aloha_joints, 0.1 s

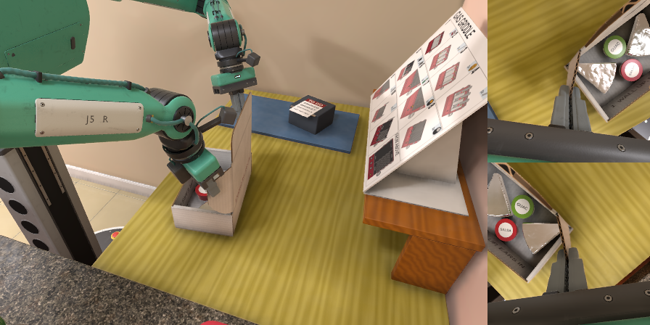R joints 97 42 -118 109 81 -47 16, 580 -150 174, 21 27 -94, 80 -60 0, 2. L joints 66 47 -80 115 63 -71 26, 557 148 176, 27 -23 -94, -67 -74 -1, 2. Torso joints 812. Base. Camera 771 -601 617, -21 76 -61, 96 27 0
[1.156, 0.819, -1.398, 2.011, 1.096, -1.242, 0.456, 0.02, 1.700, 0.741, -2.066, 1.904, 1.416, -0.815, 0.283, 0.02, 0.812, 0.000, 0.000, 0.000]

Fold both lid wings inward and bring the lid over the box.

[1.119, 0.759, -1.396, 2.087, 0.894, -1.371, 0.910, 0.00, 1.637, 0.727, -1.998, 2.007, 1.127, -0.944, 0.858, 0.00, 0.810, 0.000, 0.000, 0.000]
